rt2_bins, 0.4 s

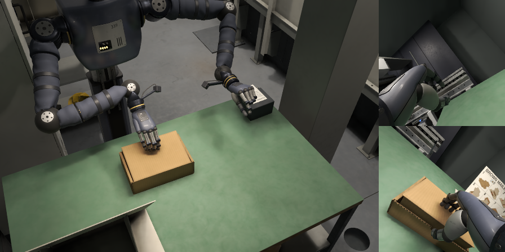R 474 -2 100, 19 0 -98, 98 -1 19, 61, tips 15 10 124, 21 86 125, 4 86 125, -13 84 122, -27 83 109. L 582 360 182, 81 -4 -59, -59 3 -81, 14, tips 15 -26 125, 15 -67 125, 6 -43 74, -10 -40 66, -22 -39 60. Base. Camera 1371 -330 1150, -61 34 -71, 49 87 0

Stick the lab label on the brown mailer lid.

0 118 129 117 128 157 127 94 128 129 128 128 125 128 128 127 129 128 128 128 128 128 128 128 128 128 128 128 128 217 128 128 128 128 128 128 128 128 128 128 128 128 128 128 128 128 128 128
